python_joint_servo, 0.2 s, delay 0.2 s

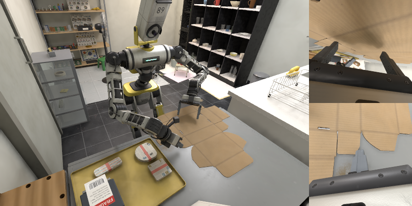R joints 43 13 -24 73 61 -84 97, 561 -63 837, 16 64 -75, 93 16 34, 0. L joints 16 56 -41 133 41 -52 15, 389 121 836, 51 -52 -68, 71 71 0, 110. Torso joints 367. Base. Camera 949 -432 1451, -72 40 -57, 47 88 2
right.servo_j([0.744, 0.226, -0.420, 1.277, 1.057, -1.460, 1.691])
right.gripper.move(0.000)
left.servo_j([0.272, 0.974, -0.715, 2.316, 0.711, -0.904, 0.265])
left.gripper.move(0.110)
torso.move(0.367)
base.move(0.000, 0.000, 0.000)

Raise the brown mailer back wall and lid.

right.servo_j([0.672, 0.150, -0.237, 1.168, 1.149, -1.323, 1.912])
left.servo_j([0.272, 0.975, -0.715, 2.315, 0.712, -0.904, 0.266])
